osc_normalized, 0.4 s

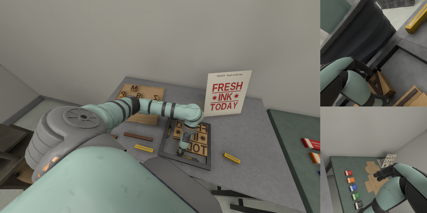R 398 -305 1459, 0 0 -100, 77 -64 0, 81, tips 13 -10 103, 18 89 104, 3 90 105. L 272 66 906, 0 0 -100, 95 32 0, 28, tips 14 -12 104, 13 -69 106, 6 -37 53. Base. Head 35 50. Camera 73 44 1472, 49 37 -78, 58 -81 -2

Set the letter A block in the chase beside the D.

[0.000, 0.000, 0.000, 0.000, 0.000, 0.000, -1.00, 0.000, 0.000, 0.000, 0.000, 0.000, 0.000, 0.000, 0.000, 0.000, -0.003, -0.002, -0.001, 0.000, 0.000, 0.000, 0.10, -0.004, 0.116, 0.013, -0.005, -0.112, 0.009, 0.000, 0.000, 0.000, 0.000, 0.000, 0.000, 0.000, 0.000]
